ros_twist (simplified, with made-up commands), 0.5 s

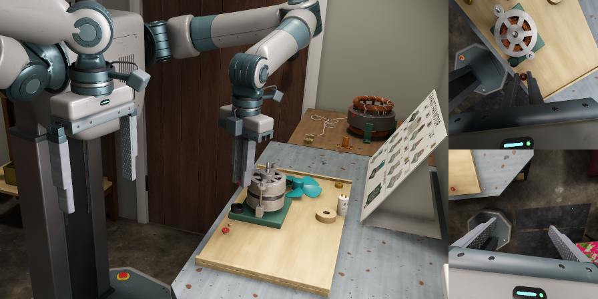R 457 -376 263, 0 0 -100, 0 -100 0, 128. L 508 15 137, -1 0 -100, 97 -26 -1, 17. Base. Camera 994 -867 635, -48 79 -39, 84 53 4

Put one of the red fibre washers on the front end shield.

right_twist: {linear: {x: 0.000, y: 0.001, z: 0.000}, angular: {x: 0.00, y: 0.00, z: 0.00}}
right_gripper: {position: 0.128}
left_twist: {linear: {x: 0.055, y: 0.061, z: -0.007}, angular: {x: 0.00, y: 0.00, z: 0.00}}
left_gripper: {position: 0.012}
cmd_vel: {linear: {x: 0.000, y: 0.000}, angular: {z: 0.000}}
